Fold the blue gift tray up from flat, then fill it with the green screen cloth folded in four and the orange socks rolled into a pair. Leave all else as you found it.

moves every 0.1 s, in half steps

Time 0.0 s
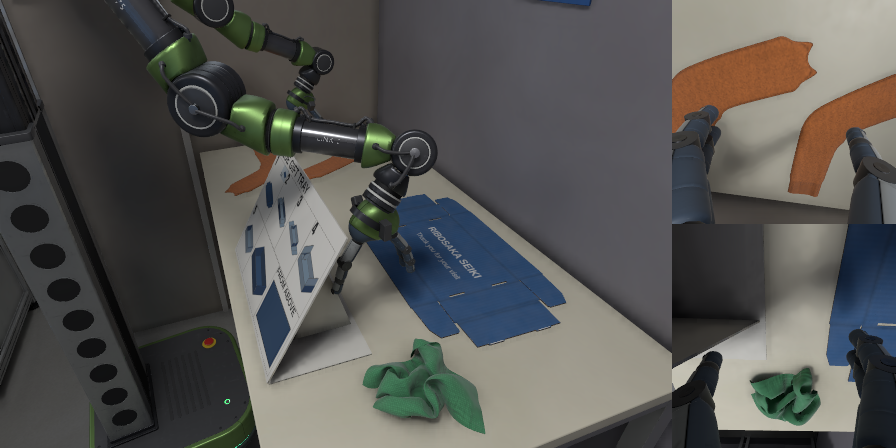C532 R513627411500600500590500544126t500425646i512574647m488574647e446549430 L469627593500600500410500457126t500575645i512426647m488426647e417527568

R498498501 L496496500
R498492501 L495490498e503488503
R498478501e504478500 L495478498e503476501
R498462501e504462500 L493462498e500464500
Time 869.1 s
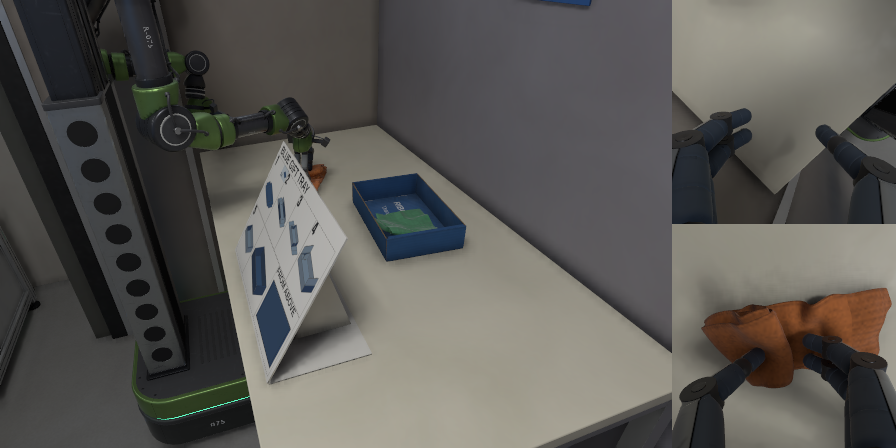C532 R472647566503599513477513404039t500472646i512527647m488527646e405578484 L399628595534593515441534426066t500542646i512459646m488459647e315553562

R499496496485500503500
R498496498489500502500
hold
hold
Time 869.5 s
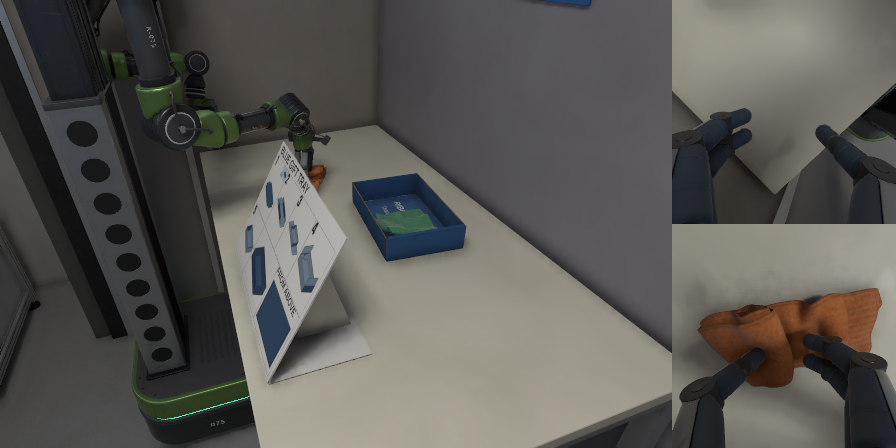C532 R472647565501600506477506403039t500472646i512527647m488527646e406578486 L399628595534593515441534426066t500542646i512459646m488459647e315553562

Rt500501500
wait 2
R500494500t500491500i500508500m500508500
R500488500502500500500t500480499i500517500m500517500
R500474500504500499500t500479500i500518500m500518500
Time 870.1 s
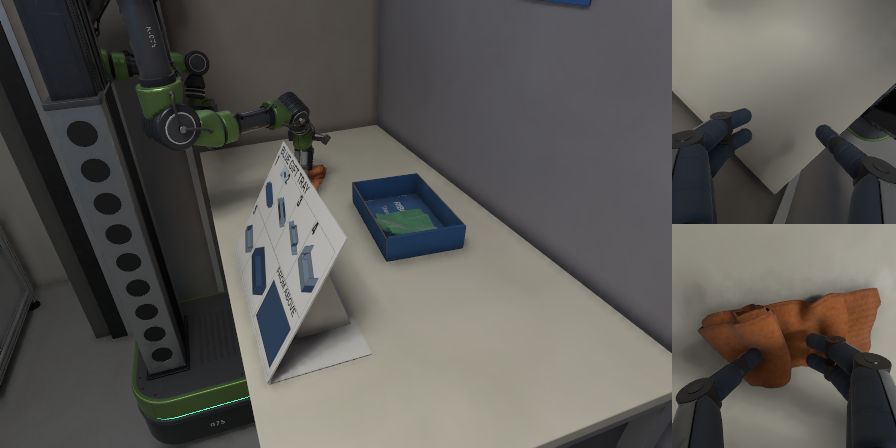C532 R472646565501600505477505403052t500464646i512534647m488533647e406578486 L399628595534593515441534426066t500542646i512459646m488459647e315553562

R498462500509500498500t500488500
R500454500515500495500
R500452500524500495500
R500454500528500494500
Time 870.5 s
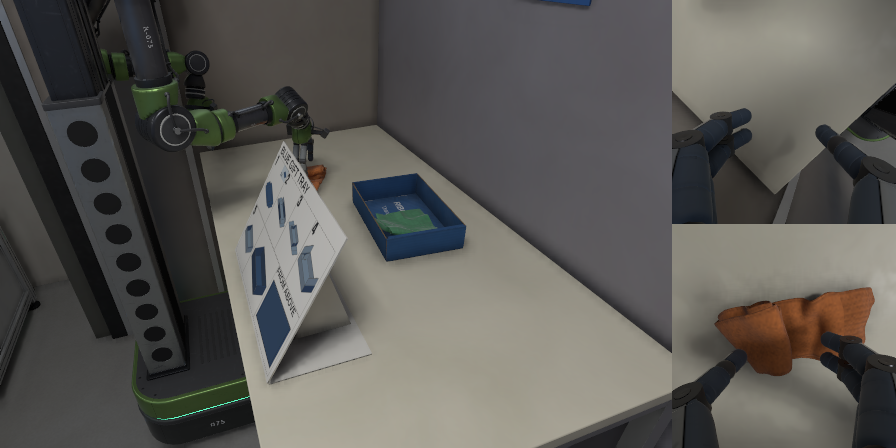C532 R472640566503599512477512403076t500452646i512546647m488546646e404578483 L399628595534593515441534426066t500542646i512459646m488459647e315553562

R500458500532500493500
R502460502532500493500
R502462502532502493500
R502470502526502493500
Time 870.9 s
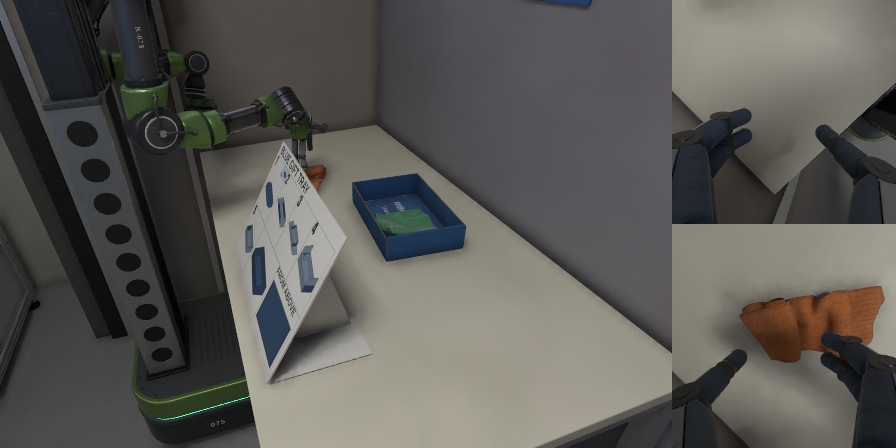C532 R472633566506596528478529407076t500452646i512546647m488546646e399577479 L399628595534593515441534426066t500542646i512459646m488459647e315553562

R500478502519500496500
R500488502511500498500
hold
hold
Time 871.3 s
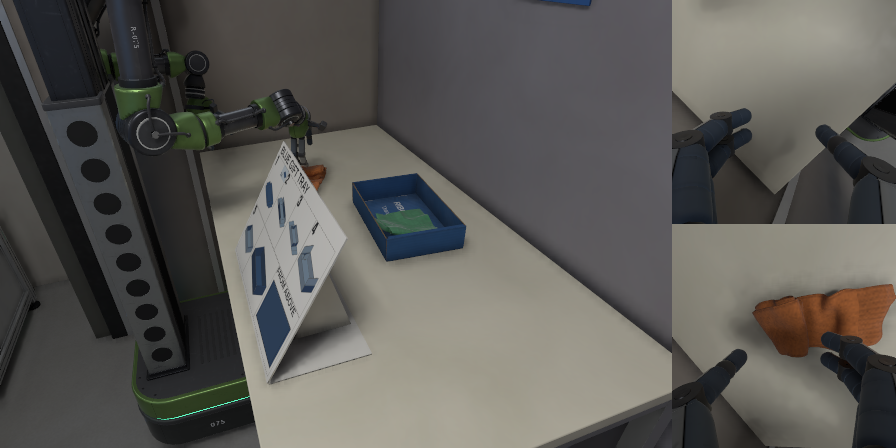C532 R472630567508593536478537410076t500452646i512546647m488546646e396577478 L399628595534593515441534426066t500542646i512459646m488459647e315553562

hold
hold
R499502504496500499500t500508500i500492500m500491500
R502504511492498500500t500512500i500488500m500488500
R504510521481496502500t500512500i500488500m500488500
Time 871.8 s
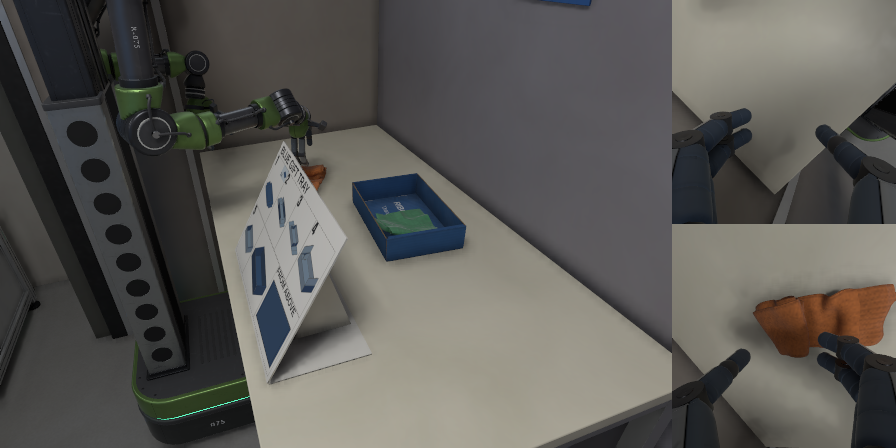C532 R472631567508593536478537410069t500456646i512543647m488542647e397577478 L399628595534593515441534426066t500542646i512459646m488459647e315553562

R507516532472494506500t500503500i500498500m500498500
R509522543466494507500t500509498i500493499m500493499
R512524548461494508500t500503500i500498500m500498500
R512524550459494508500t500509499i500493499m500493499
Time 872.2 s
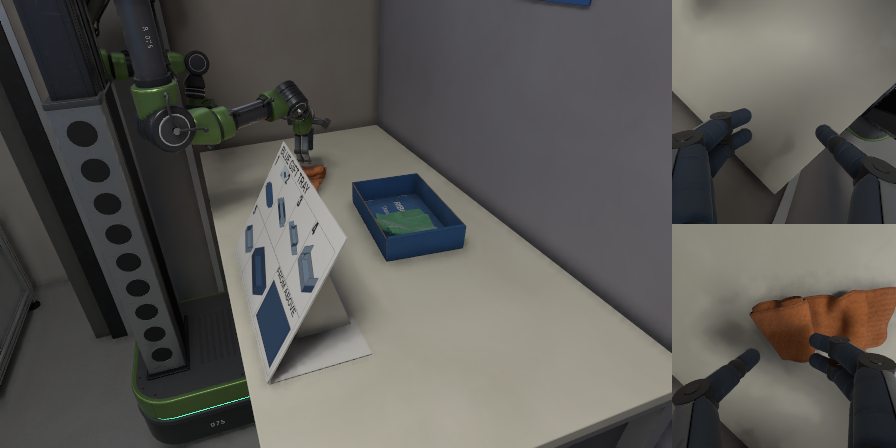C532 R474634572504598520480520404048t500467645i512533646m488532646e406578485 L399628595534593515441534426066t500542646i512459646m488459647e315553562

R512524550459494508500t500498500i500500501m500501500
R510524549459494508500t500498500i500501500
R509526545459494508500
R508530539464494507500
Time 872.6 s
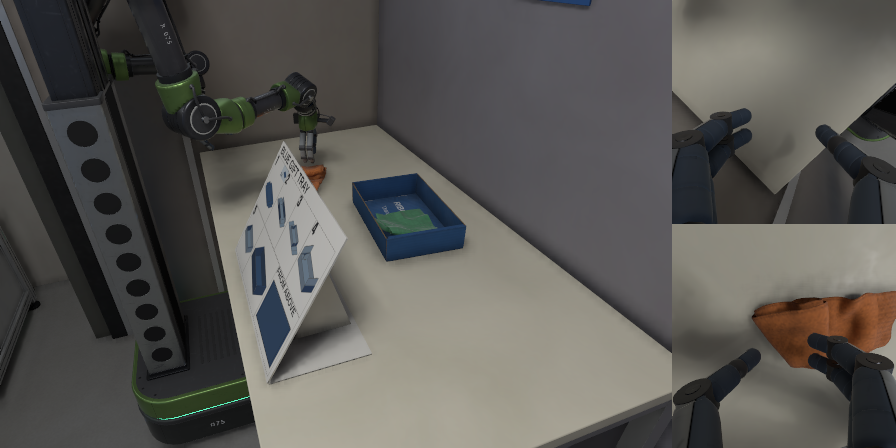C532 R475638580500600498483498401049t500467645i512533647m488533646e417576498 L399628595534593515441534426066t500542646i512459646m488459647e315553562

R506536530470496506500
R502546519477496503500
R500550508483498502500
R500544502487498501500
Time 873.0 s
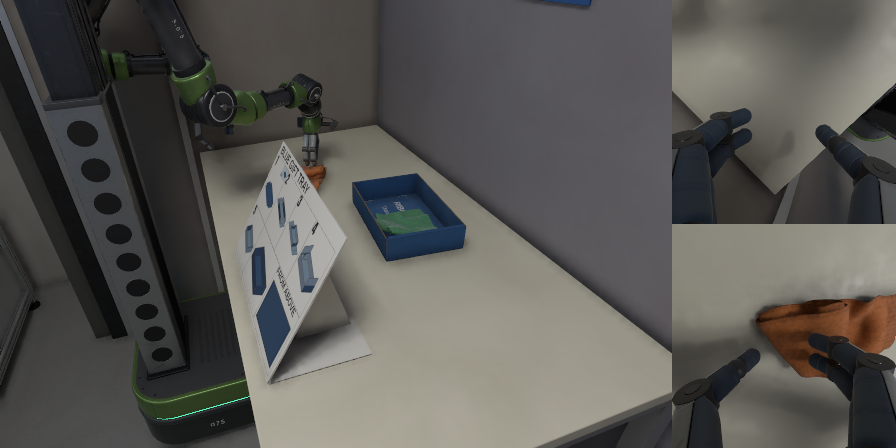C532 R476645583497599483485483403049t500467645i512533647m488533646e423573508 L399628595534593515441534426066t500542646i512459646m488459647e315553562

R500534500492500500500
hold
hold
hold
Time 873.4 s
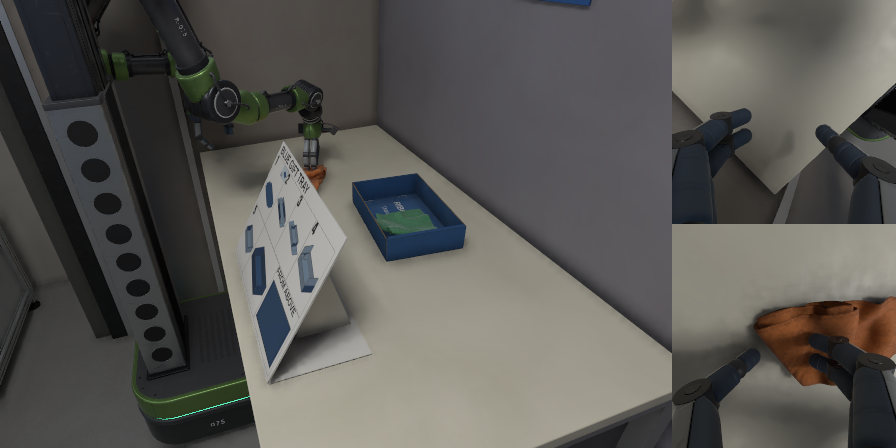C532 R476649583497598479485479403050t500467645i512533647m488533646e425572510 L399628595534593515441534426066t500542646i512459646m488459647e315553562

hold
Rm500500501
hold
Ri500499500
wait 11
Rm500499499
hold
hold
hold
hold
hold
hold
Rm500501501
hold
hold
hold
hold
hold
R498502498502500500500
hold
R498504498504500501500
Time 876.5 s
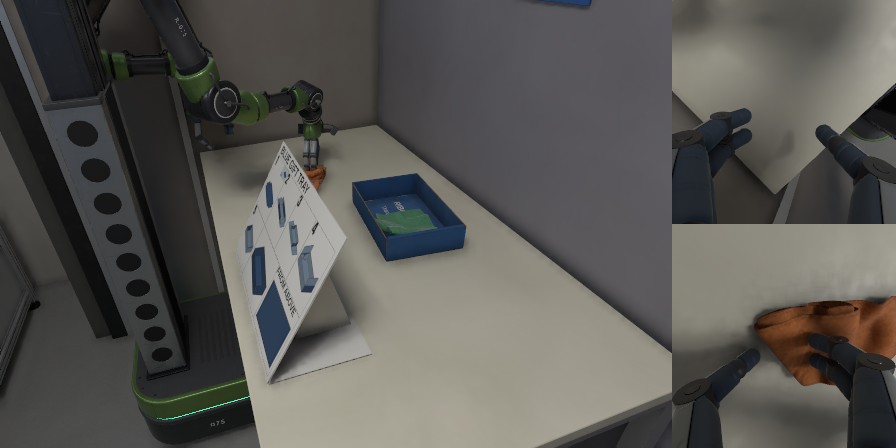C532 R476649583497598480485480403049t500467645i512533647m488533647e425573510 L399628595534593515441534426066t500542646i512459646m488459647e315553562

R498504498506500499500
R498506498506500499500
R498506498506500499500
Rm500499500
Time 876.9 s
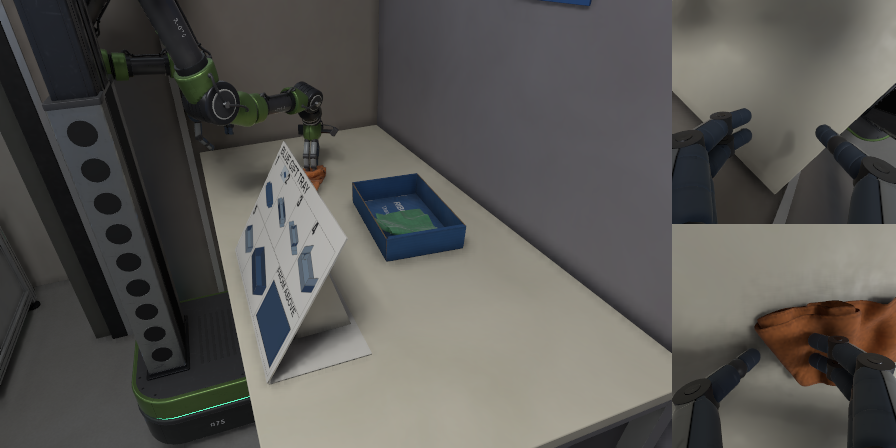C532 R476650583497598483485482403049t500467645i512533647m488533647e424573509 L399628595534593515441534426066t500542646i512459646m488459647e315553562

hold
hold
hold
hold
R498504498
Ri500499501
hold
Rm500499499
Ri500499500
hold
hold
hold
Rm500500501
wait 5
Ri500499499
Rm500499500
hold
Rt500504500i500496500m500495500
R498502498496500499500
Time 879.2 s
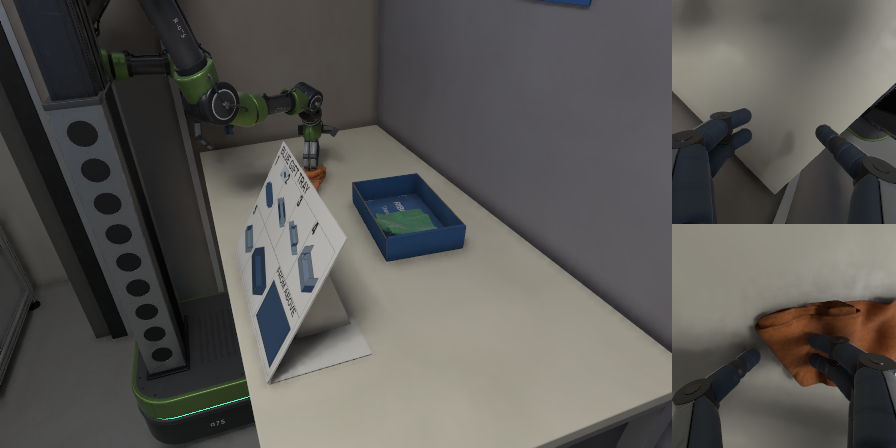C532 R476650583497599483485483403049t500467645i512533646m488533647e424573509 L399628595534593515441534426066t500542646i512459646m488459647e315553562

R499502496492500500500t500504501m500495500
R499502494489500502500t500504501i500496501m500495500
R498502491489500502500t500504500i500496500m500495500
R498502491491500502500t500506500i500496501m500495500
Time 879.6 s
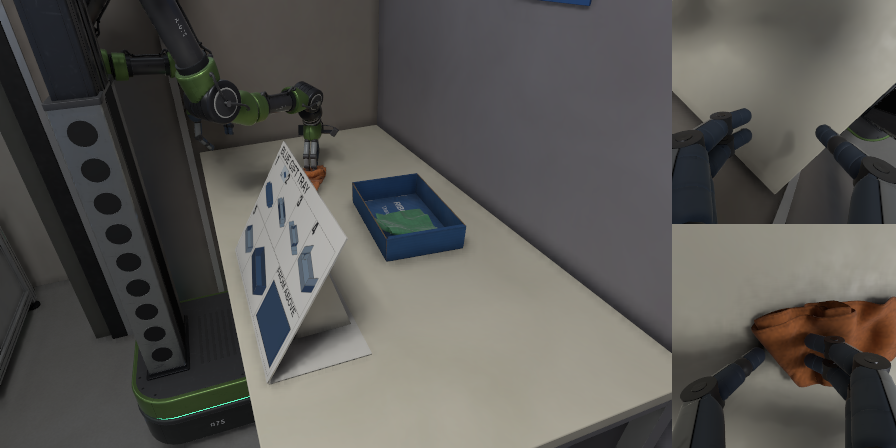C532 R476650583497598479485478403039t500472646i512529646m488528647e425572510 L399628595534593515441534426066t500542646i512459646m488459647e315553562

R498502491491500502500t500506500i500495500m500495500
R498502491491500502500t500505500i500496500m500495500
R498500491489500502500t500505500i500495500m500495500
R498500491487500501500t500506500i500495500m500495500
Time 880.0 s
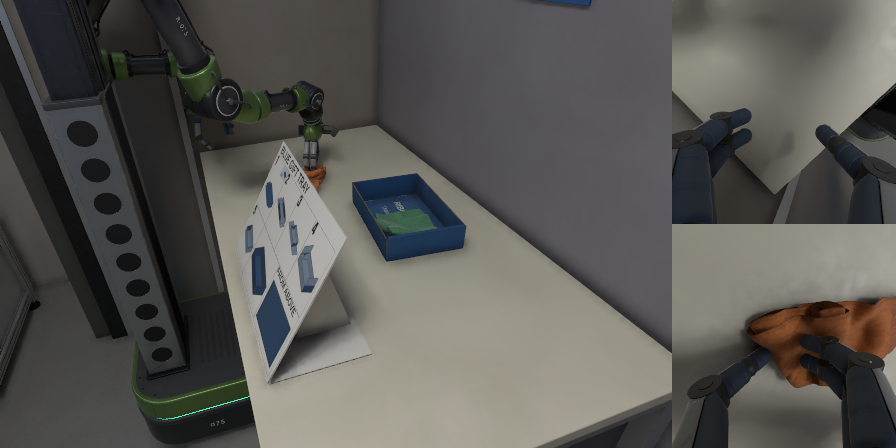C532 R476650581495596474486473405028t500478646i512524646m488523647e426572512 L399628595534593515441534426066t500542646i512459646m488459647e315553562

R498500491485500501500i500496500m500495500
R498502491483500502500t500506500i500496500m500495500
R498502491481500502500t500506500i500496500m500495500
R498502491477500503500t500506500i500496500m500495500
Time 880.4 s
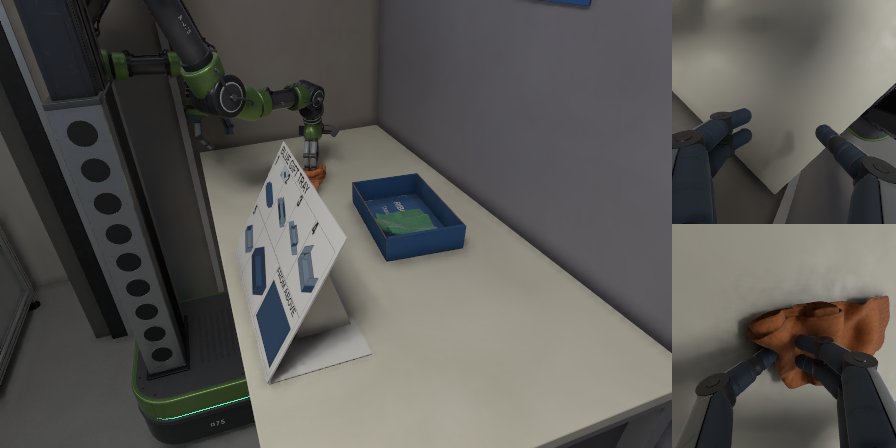C532 R476650580494594466486465407016t500485646i512519646m488518647e428570515 L399628595534593515441534426066t500542646i512459646m488459647e315553562

R498502491472500504500t500506500i500496501m500495500
R498502491471500504500t500506500i500496501m500495500
R499502494471500504500t500506499i500495500m500495500
R499502496479500504500t500507500i500494500m500494500
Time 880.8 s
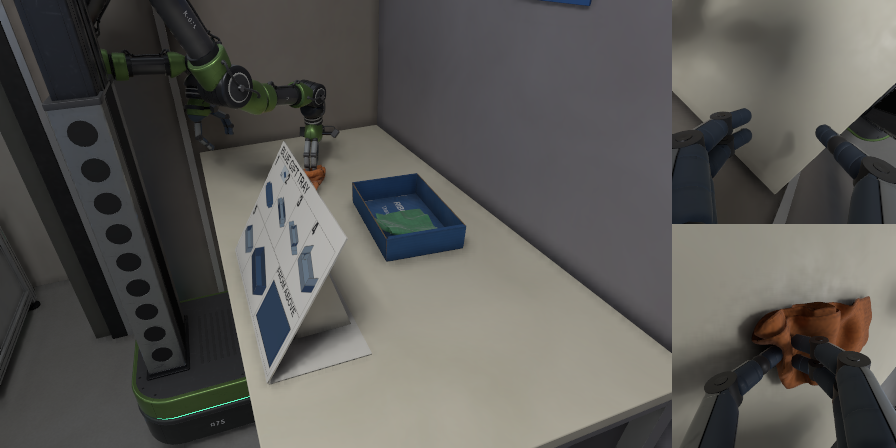C532 R476650579493587452487451414007t500491646i512515647m488514647e431567522 L399628595534593515441534426066t500542646i512459646m488459647e315553562

R498500498t500507499i500494499m500494499
Rt500507499i500493499m500493499
Rt500502499i500492499m500492499
Ri500495499m500497499
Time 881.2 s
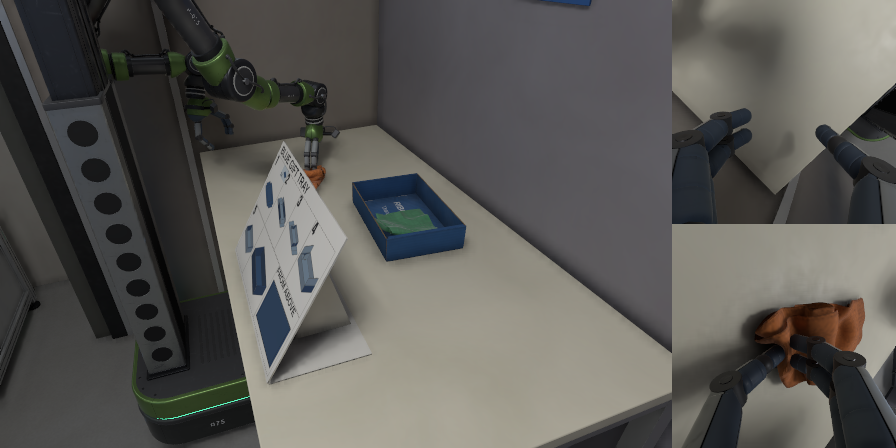C532 R475650579492585447487447416003t500492647i512513648m488512648e433564525 L399628595534593515441534426066t500542646i512459646m488459647e315553562

Rt500511495i500492496m500492496
Rt500519491i500488494m500487494
Rt500523488i500484492m500483492
Ri500484493
Rt500521489
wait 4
R499500496
hold
hold
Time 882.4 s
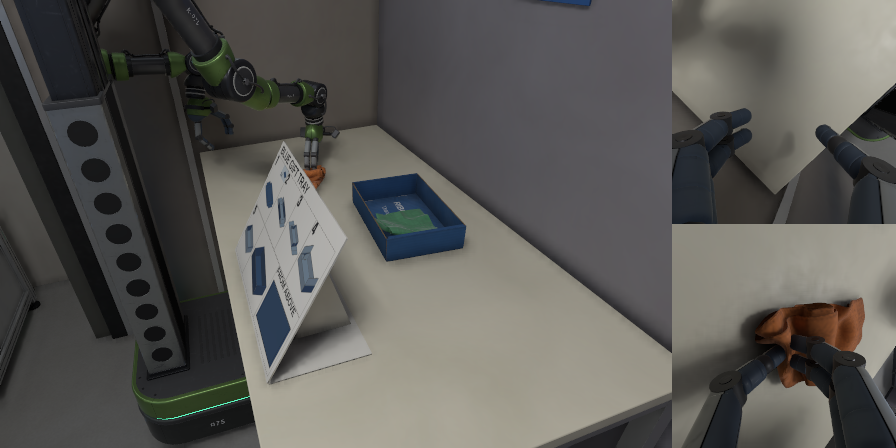C532 R475650578491585447487447416002t500493646i512513647m488512648e433565525 L399628595534593515441534426066t500542646i512459646m488459647e315553562

hold
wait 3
R499498496504500499500
R497496493511500498500
R498490489517500498500
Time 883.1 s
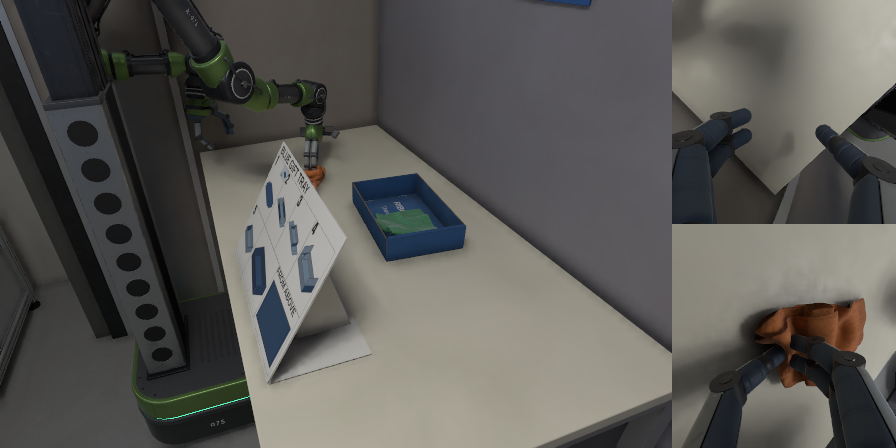C532 R475650578492586449487448415002t500493646i512513647m488512648e432566524 L399628595534593515441534426066t500542646i512459646m488459647e315553562

R497484485521500496500
R498482483523500497500
R496480481523500497500
R496480481526500495500
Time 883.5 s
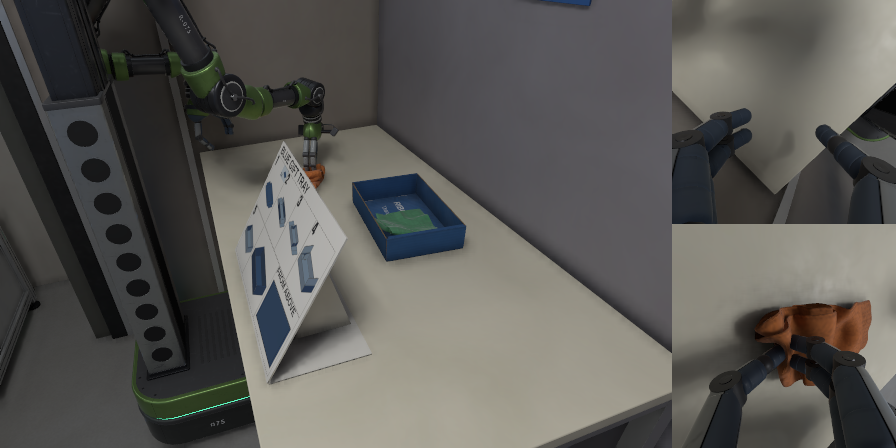C532 R475648576493592461486460409002t500493647i512513647m488511648e427570515 L399628595534593515441534426066t500542646i512459646m488459647e315553562

R496480481529500496500
R496482481534500495500
R498482481536500495500
R496484481536500493500
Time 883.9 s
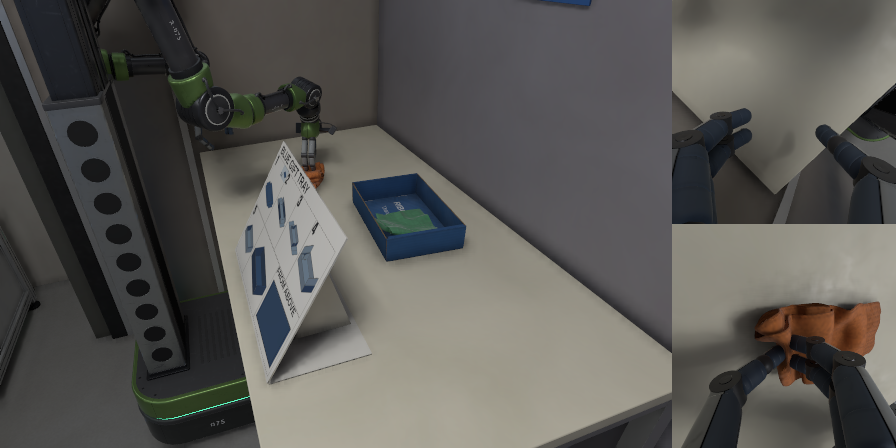C532 R475645574496597477486477404001t500493647i512512647m488511647e421575504 L399628595534593515441534426066t500542646i512459646m488459647e315553562

R496486481536500493500
R496488479536500493500
R496492479536500495500
R497492477536500495500
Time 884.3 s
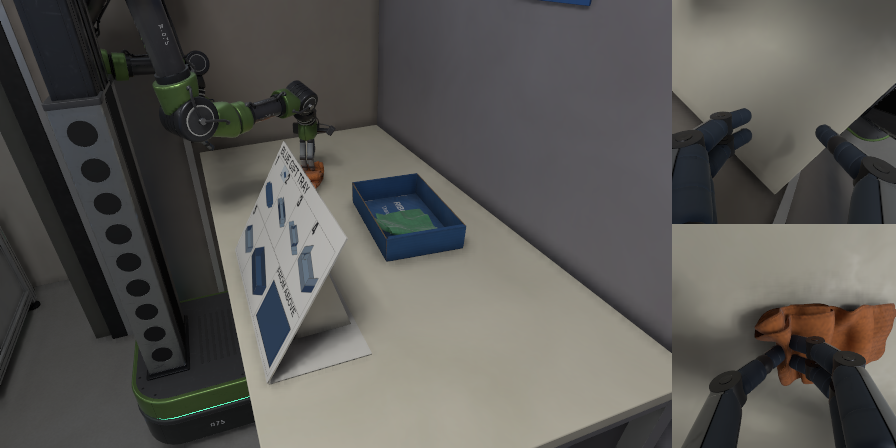C532 R474643571499600496485496401001t500493647i512512647m488511647e414577494 L399628595534593515441534426066t500542646i512459646m488459647e315553562

R497494477536500495500
R496494481530502494500m500484493
R497496485522502494500
R500498492513500497500
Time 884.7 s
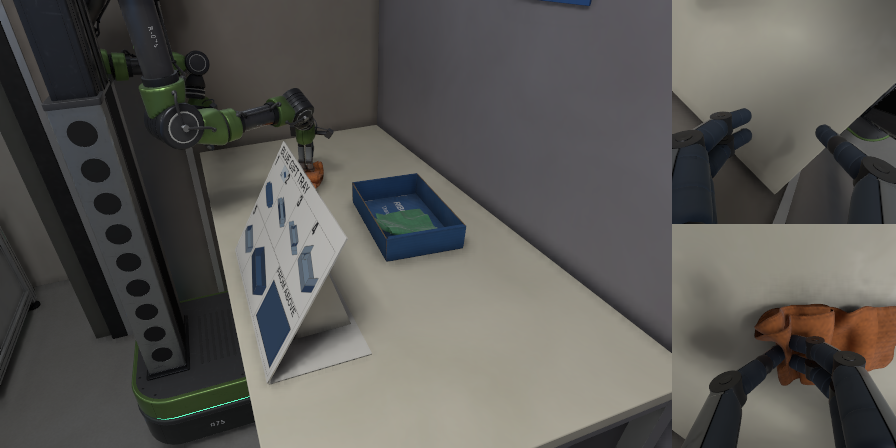C532 R474643569502599512485512402001t500493647i512512647m488511647e408578487 L399628595534593515441534426066t500542646i512459646m488459647e315553562

R499500496506500499500
hold
hold
hold
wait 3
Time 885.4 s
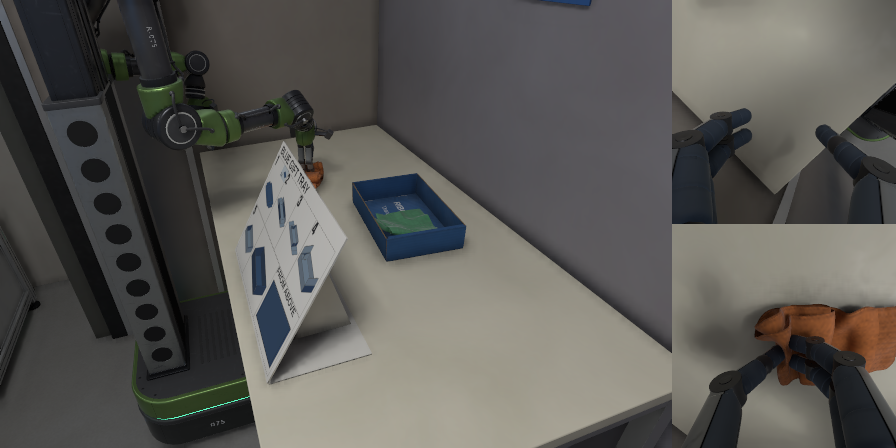C532 R474643568502599514485514402001t500493647i512512647m488511647e407578486 L399628595534593515441534426066t500542646i512459646m488459647e315553562

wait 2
R500498498504500499500
R499498496511500498500
R498496491519500498500
R497494487529500496500
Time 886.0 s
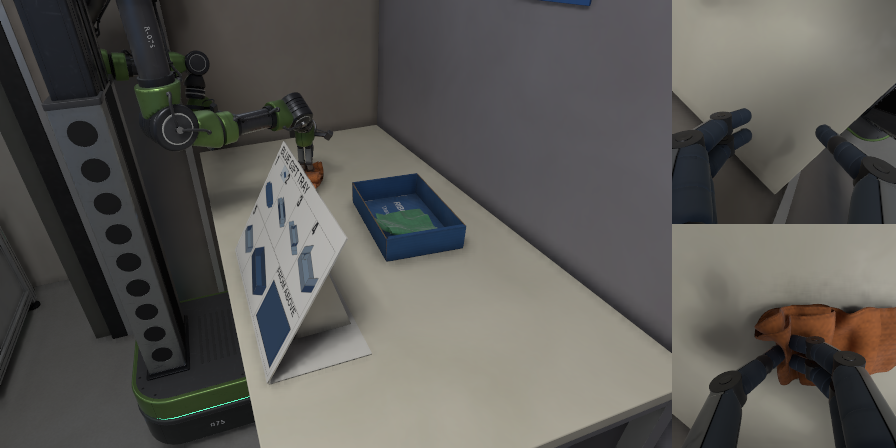C532 R474642568502598519485519403001t500493647i512512647m488511647e406578485 L399628595534593515441534426066t500542646i512459646m488459647e315553562

R497492487536500495500
R497490485538500494500
R498492483538500494500
R498494481538500494500
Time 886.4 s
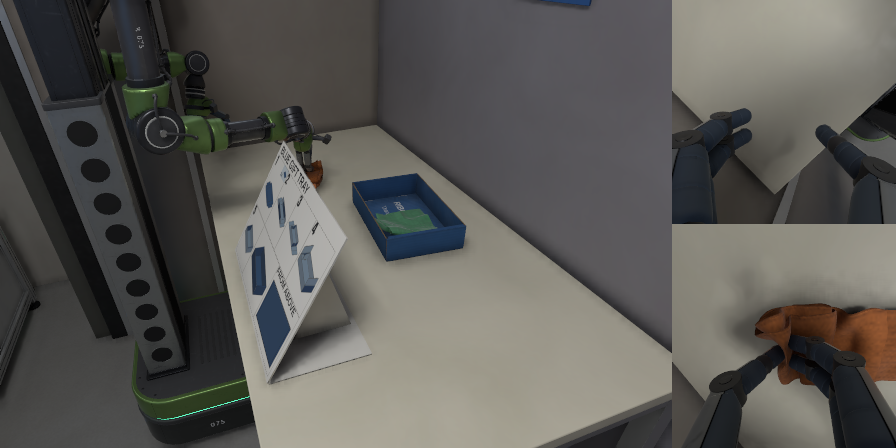C532 R473641566505592538486539409001t500493647i512512647m488511647e400577481 L399628595534593515441534426066t500542646i512459646m488459647e315553562

R498498481540500494500
R498498481540500494500
R498498481540502494500
R496500481538502494500
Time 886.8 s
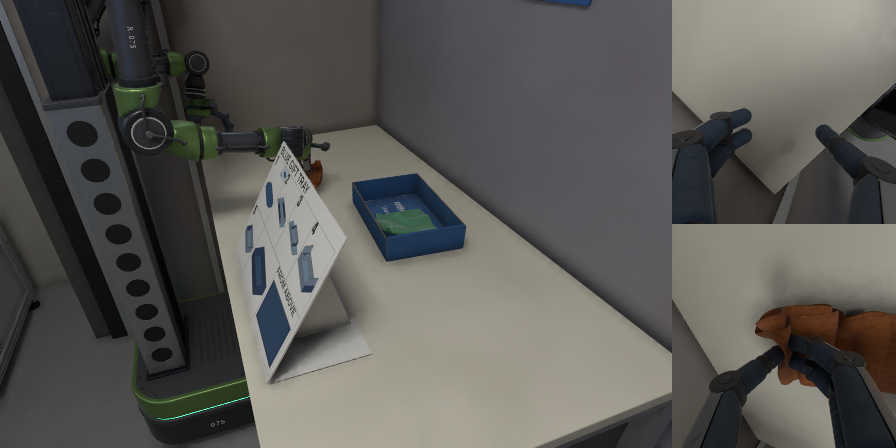C532 R473640564508582557488557419001t500493647i512512647m488511647e395577479 L399628595534593515441534426066t500542646i512459646m488459647e315553562

R498502479536502493500
R497506477534500493500
R497508475534500495500
R497510475532500495500
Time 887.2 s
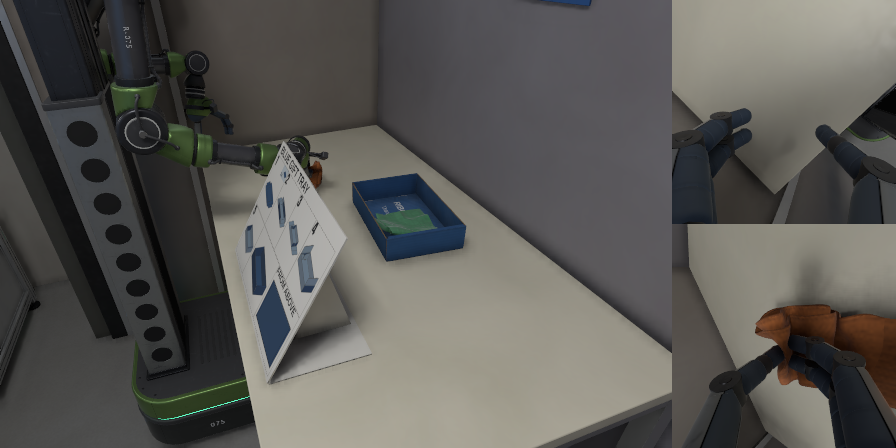C532 R473641560510570571490572431001t500493647i512512647m488511647e393577480 L399628595534593515441534426066t500542646i512459646m488459647e315553562

R498508479526500495500
R499506485519502496500
R500502492
hold
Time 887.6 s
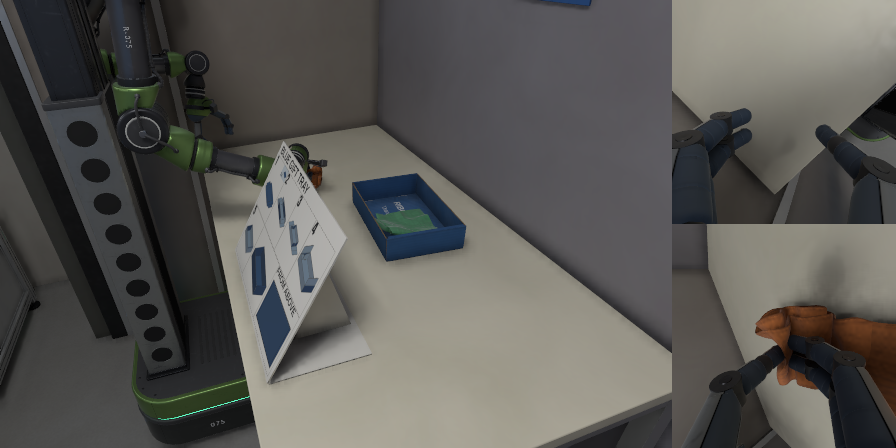C532 R472642558512562578491579439001t500493647i512512647m488510647e394577481 L399628595534593515441534426066t500542646i512459646m488459647e315553562

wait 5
R500500502
hold
hold
hold
R500498502496498501500
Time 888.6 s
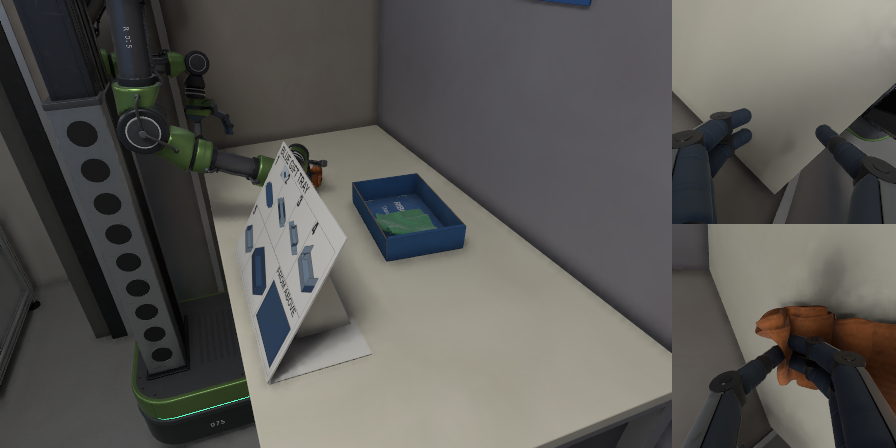C532 R472642558512562578491579439001t500493647i512512647m488510647e394577481 L399628595534593515441534426066t500542646i512459646m488459647e315553562

R499494504491498502500
R501488506483498504500
R500482510474500505500
R501478513468500505500
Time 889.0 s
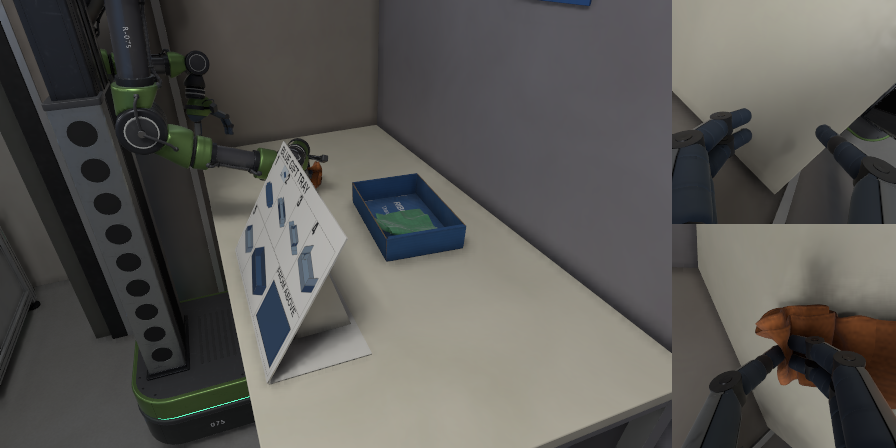C532 R473640559510569572489572432001t500493647i512512647m488511647e393577481 L399628595534593515441534426066t500542646i512459646m488459647e315553562

R501476513466500505500
R501476515464500505500
R503478515464500505500
R502480517464500505500
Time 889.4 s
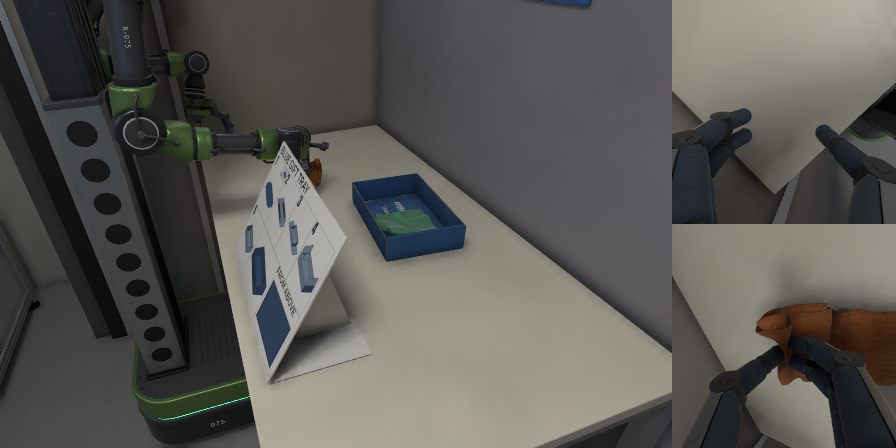C532 R473637561508582557488558419001t500493647i512512647m488511647e392576479 L399628595534593515441534426066t500542646i512459646m488459647e315553562

R504484519464500505500
R504486519464500505500
R504486521462500504500
R504486521462500504500
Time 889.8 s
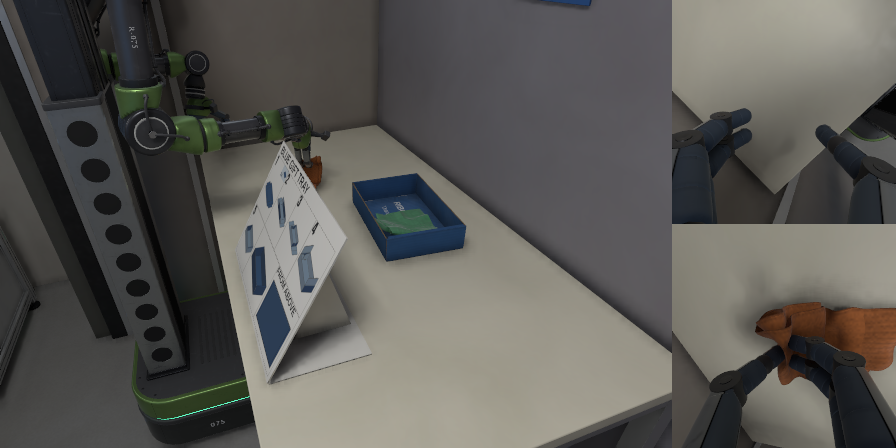C532 R473636564505592540487540409001t500493647i512512647m488511647e396577479 L399628595534593515441534426066t500542646i512459646m488459647e315553562

R504486521462502504500
R504488521462502506500
R504490521462502506500
R503492523462500506500
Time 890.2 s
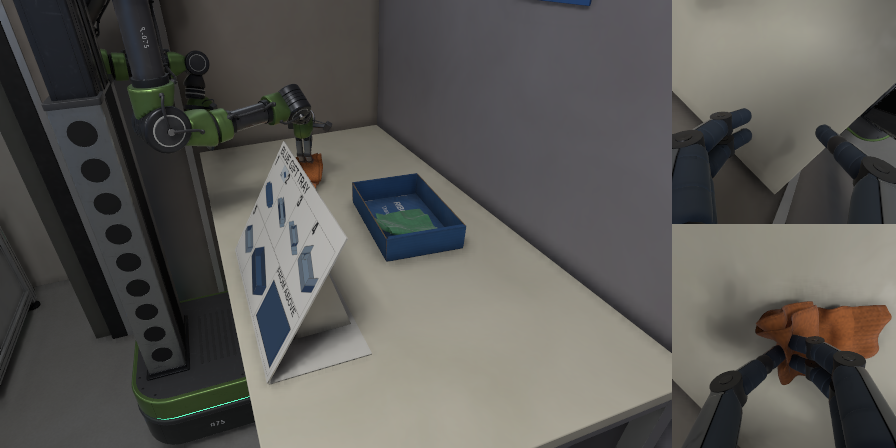C532 R474634567503598521485521403001t500494646i512512647m488511647e403578482 L399628595534593515441534426066t500542646i512459646m488459647e315553562

R503494523462500506500
R503494523464500505500
R503494523464500505500
R502494519471500504500
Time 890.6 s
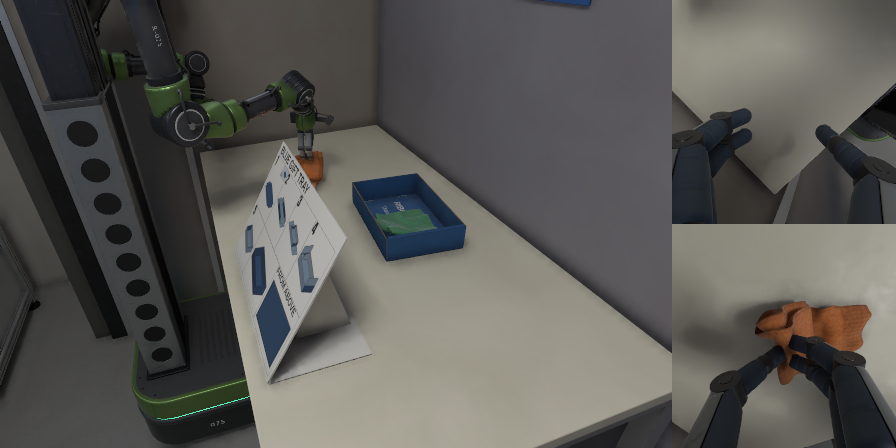C532 R474634570500600503485503401001t500494646i512512647m488511647e410578489 L399628595534593515441534426066t500542646i512459646m488459647e315553562

R501494515477500503500
hold
hold
hold
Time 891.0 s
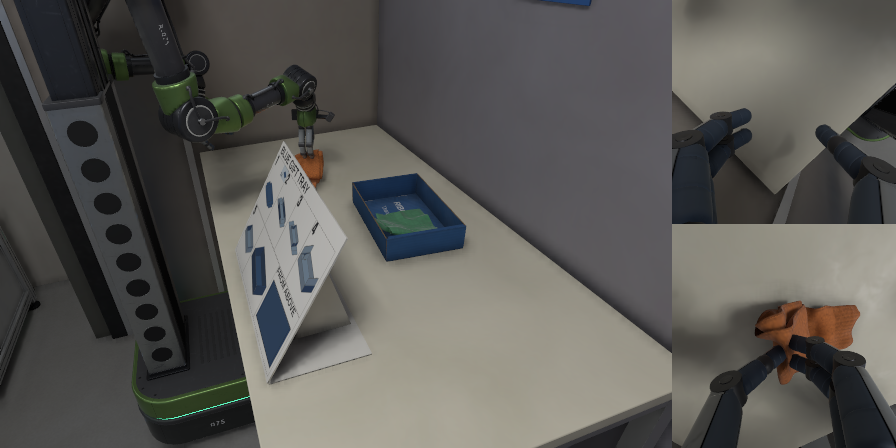C532 R474633571499600493485493401001t500494646i512512647m488511647e414577494 L399628595534593515441534426066t500542646i512459646m488459647e315553562

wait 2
R500500500
hold
R500500502
R499500504
R500498508498500500500
R501498515
